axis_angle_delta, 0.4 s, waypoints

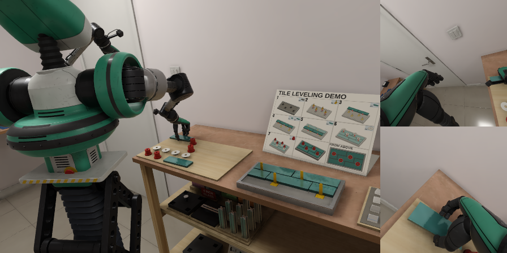R 641 -188 876, 2 1 -100, 88 -48 2, 43, tips 14 14 124, 24 72 126, 6 73 125, -10 40 62, -21 39 56. L 548 61 1294, 0 0 -100, -100 0 0, 96, tips 15 12 123, 21 -106 124, 4 -106 125, -13 -107 122, -28 -104 102. Base. Camera -705 -555 1412, 92 21 -33, 18 -97 -13

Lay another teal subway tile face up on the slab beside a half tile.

right position: 0.0 0.0 1.8; rotation: -0.40 -0.92 -0.05 0.3; gripper: 2.8; thumb: 0.2 2.2 -0.4; index: -0.1 -1.3 -0.3; middle: 0.0 -0.7 -0.2; ring: 0.0 0.0 -0.4; little: 0.0 0.0 -0.2
left position: 0.0 0.0 0.0
base: 0.0 0.0 0.0
